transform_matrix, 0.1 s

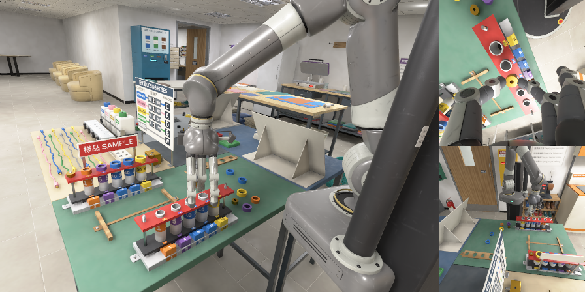R 305 371 986, 0 -1 -100, -99 16 0, 22, tips 0 -24 175, 30 98 176, 0 21 177, -30 101 174. Base. Camera -275 549 1347, 86 -35 -37, -35 -94 8
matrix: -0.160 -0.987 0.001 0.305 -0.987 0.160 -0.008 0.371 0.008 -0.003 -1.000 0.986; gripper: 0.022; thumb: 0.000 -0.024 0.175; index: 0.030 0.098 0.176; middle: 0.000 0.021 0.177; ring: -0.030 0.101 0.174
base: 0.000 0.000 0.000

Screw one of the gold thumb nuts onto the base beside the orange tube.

matrix: 0.032 -0.999 -0.003 0.289 -0.999 -0.032 -0.002 0.423 0.002 0.003 -1.000 0.987; gripper: 0.007; thumb: 0.000 -0.014 0.172; middle: 0.000 0.005 0.171; ring: -0.030 0.100 0.174
